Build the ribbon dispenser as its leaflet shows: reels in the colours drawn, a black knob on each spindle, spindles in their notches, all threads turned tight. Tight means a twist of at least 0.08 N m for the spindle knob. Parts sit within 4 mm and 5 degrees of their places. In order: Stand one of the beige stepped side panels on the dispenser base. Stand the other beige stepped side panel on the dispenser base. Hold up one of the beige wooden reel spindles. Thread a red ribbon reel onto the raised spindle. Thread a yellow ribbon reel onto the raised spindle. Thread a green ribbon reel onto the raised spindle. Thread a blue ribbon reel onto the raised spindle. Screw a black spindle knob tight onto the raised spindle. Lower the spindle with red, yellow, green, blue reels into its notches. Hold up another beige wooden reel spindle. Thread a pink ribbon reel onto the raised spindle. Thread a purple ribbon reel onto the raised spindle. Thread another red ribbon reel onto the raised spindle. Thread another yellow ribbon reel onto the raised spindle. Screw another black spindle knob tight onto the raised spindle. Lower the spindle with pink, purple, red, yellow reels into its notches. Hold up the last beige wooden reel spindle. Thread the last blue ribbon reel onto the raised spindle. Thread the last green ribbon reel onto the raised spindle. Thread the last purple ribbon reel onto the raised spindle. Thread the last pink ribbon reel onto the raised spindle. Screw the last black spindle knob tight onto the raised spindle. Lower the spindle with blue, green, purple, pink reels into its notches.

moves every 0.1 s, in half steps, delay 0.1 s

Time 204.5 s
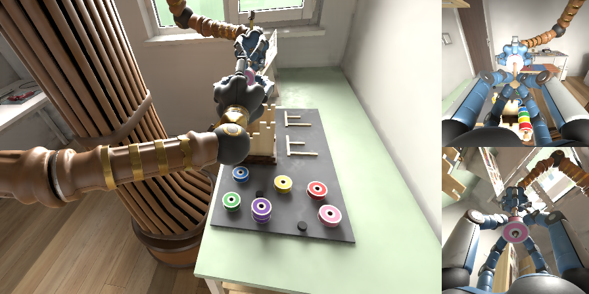C541 R509564395519498598500400498053t500465678i535500679m499537678r463500678e400538295 L515564429481500402430429513016t500516679i519499679m500481679r482499679e446546560

Rt500503499i495500499m500496499r504500499 Lt501485491
Rt500499500i501500500m500501500r499500500 Lt501485492
Rt500499500i501500500m500501500r499500500 Lt501485492
Rt500498500i502500500m500502500r498500500 Lt501485492
Rt500498500m500502500r498500500 Lt501485491m499524486
Rt500494500i507500500m500506500r494500500 Lt501485491
Rt500489500i512500499m500511500r489500500 Lt501485491
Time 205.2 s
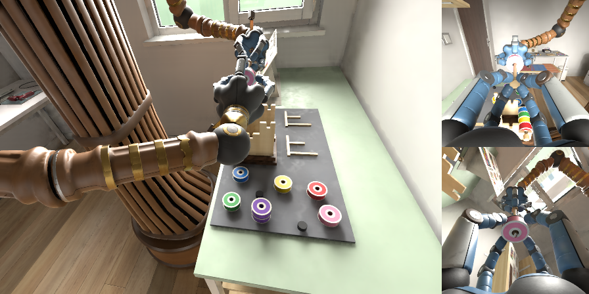C541 R509564395519498598500400498060t500461679i538500679m500540678r460500678e400538295 L515564429481500402430429513016t500516679i519499679m500481679r482499679e446546560

Rt500488500i513500499m500512500r488500500 Lt501485491i488500494
Rt500491500i509500500m500508500r492500500 Lt501485491
Lt501485491
Lt501485491
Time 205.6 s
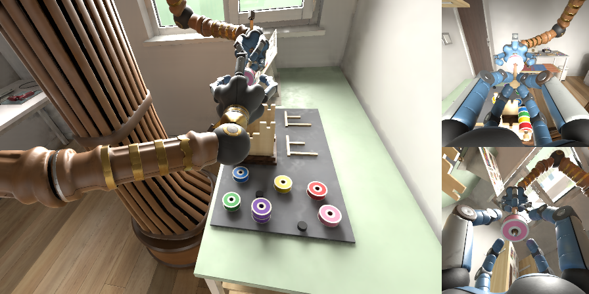C541 R509564395519498598500400498083t500449679i551500679m500551678r449500678e400538295 L515564429481500402430429513016t500517679i519500679m500481679r482499679e446546560

R497498496i501500500 Lt501485491
R493498477 Lt501485491
R488500451e486486488 Lt501485492i488499494
R487504431496498499500e489474477 Lt501485492
